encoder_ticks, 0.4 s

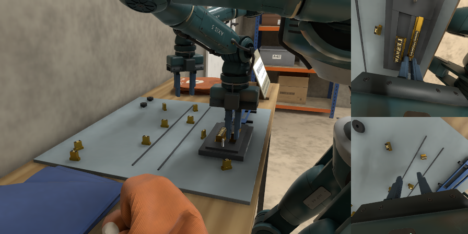R joints 90 44 -103 104 -93 77 -72, 451 -186 91, 0 1 -100, -74 -67 -1, 39. L joints 97 12 -119 127 -101 64 -153, 251 26 55, -1 0 -100, -100 -1 1, 8. Torso joints 393. Base. Camera 134 737 355, 33 -88 -34, -94 -35 -1
3075,2549,877,3229,990,2926,1230,39,3154,2182,699,3498,900,2777,306,8,393,0,0,2048

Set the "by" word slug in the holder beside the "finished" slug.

3075,2549,877,3229,990,2926,1230,39,3147,2180,692,3494,890,2774,309,5,393,0,0,2048
